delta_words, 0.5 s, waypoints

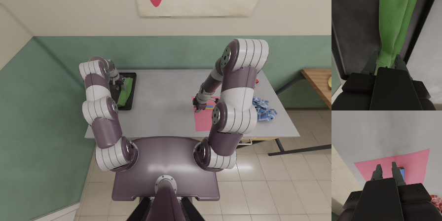R 217 678 370, 0 100 1, 1 -1 100, 30. L -350 693 567, 0 100 6, 100 0 -1, 50. Base. Head 0 62. Camera 1561, 0 88 47, 100 0 0

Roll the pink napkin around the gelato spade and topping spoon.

R right 8 down 2 away 3 tipaway 0 open 3 L right 13 up 1 near 8 cw 10 tipleft 1 close 2 B500500500
